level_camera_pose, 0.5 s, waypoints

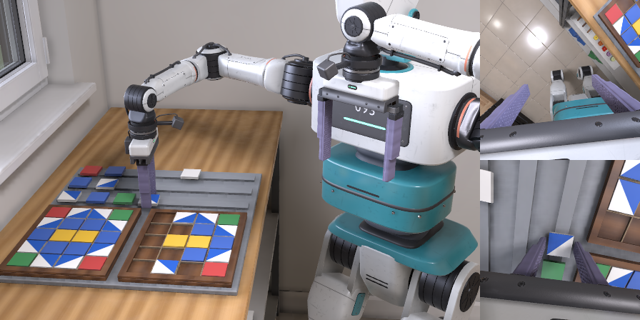R -244 754 1458, 0 100 0, -5 0 -100, 57. L 202 504 1094, 0 100 0, -73 0 68, 128. Base. Camera 787, -1 41 91, 100 2 0
R439688615500600500495500400057 L550626523500600500427500568128 B500500500

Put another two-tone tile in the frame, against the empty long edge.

R439688615500600500495500400042
